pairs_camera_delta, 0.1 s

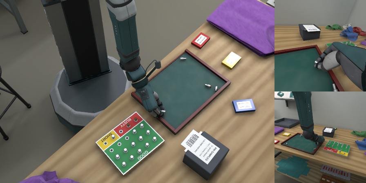R 97 74 1265, 54 45 71, 0 84 -54, 1, tips 15 35 125, 16 59 126, 6 44 74. Camera 1133, -1 -54 -84

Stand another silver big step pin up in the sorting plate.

position x=+0 y=+0 z=+0 grip=-1 thumb thumb_x=+0 thumb_y=+1 thumb_z=+0 index index_x=+0 index_y=+0 index_z=+0 middle middle_x=+0 middle_y=+0 middle_z=-1
